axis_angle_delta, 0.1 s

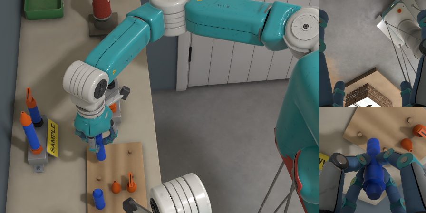R 501 -292 974, -1 0 -100, 34 94 0, 15, tips 0 -13 122, 15 0 122, 0 16 123, -14 0 123. L 415 61 1108, 0 0 -100, 0 -100 0, 126, tips 0 73 123, 73 0 123, 0 -73 123, -73 0 123. Base. Camera 517 348 1965, -14 -57 -81, -97 25 0

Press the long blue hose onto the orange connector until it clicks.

right position: -1.9 -5.3 1.6; rotation: 0.10 0.90 0.42 0.1; gripper: 0.1; thumb: 0.0 2.9 -2.3; index: -3.8 0.0 -3.5; middle: 0.0 -4.1 -3.7; ring: 4.0 0.0 -3.7
left position: 0.0 0.0 0.0; rotation: 0.27 -0.96 0.01 0.1
